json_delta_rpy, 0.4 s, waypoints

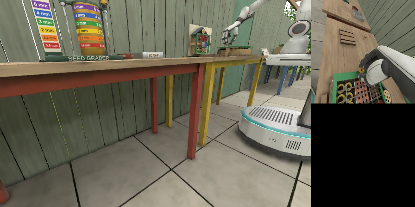R 518 101 924, -2 -2 -100, 66 75 -3, 16, tips 20 49 175, 34 89 178, 9 84 177, -15 61 79, -31 60 72. Base. Camera -26 1587 807, 70 -63 -33, -67 -74 -2

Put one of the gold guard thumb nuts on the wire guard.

{"arm": {"position": {"x": -2.3, "y": 0.0, "z": -6.3}, "rotation": {"roll": -0.7, "pitch": -0.3, "yaw": -22.1}, "grip": 0.00, "thumb": {"thumb_x": 2.8, "thumb_y": 14.8, "thumb_z": -3.8}, "index": {"index_x": -2.5, "index_y": -12.0, "index_z": -3.5}, "middle": {"middle_x": 0.0, "middle_y": -5.3, "middle_z": -1.0}, "ring": {"ring_x": -0.4, "ring_y": 0.5, "ring_z": -0.5}, "little": {"little_x": 0.9, "little_y": -0.4, "little_z": 0.4}}, "base": {"forward": -0.1, "left": -0.1, "turn_left": 0.0}}
